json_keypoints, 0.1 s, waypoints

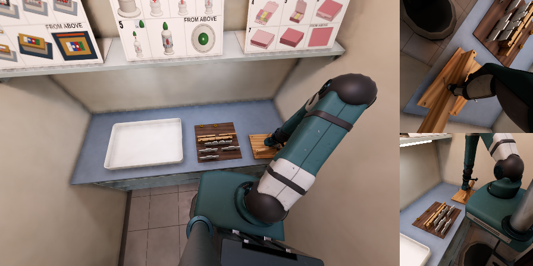R 451 -229 146, 28 -71 -65, 13 70 -71, 0, tips 51 36 121, 21 42 116, 5 36 70. Base. Camera 4 185 964, 47 9 -88, 18 -98 0
{"arm": {"points": [417.2, -144.6, 224.2, 449.6, -236.5, 153.5, 452.2, -222.5, 139.3], "thumb": [50.5, 36.4, 120.5], "index": [20.7, 42.0, 115.5], "middle": [5.1, 36.4, 70.2]}, "base": [0.0, 0.0, 0.000]}

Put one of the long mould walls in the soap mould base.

{"arm": {"points": [416.3, -150.6, 225.4, 450.9, -242.6, 155.8, 453.0, -228.2, 141.0], "thumb": [44.5, 37.6, 122.1], "index": [20.4, 41.0, 114.7], "middle": [5.1, 36.1, 70.9]}, "base": [-0.5, 0.0, 0.000]}
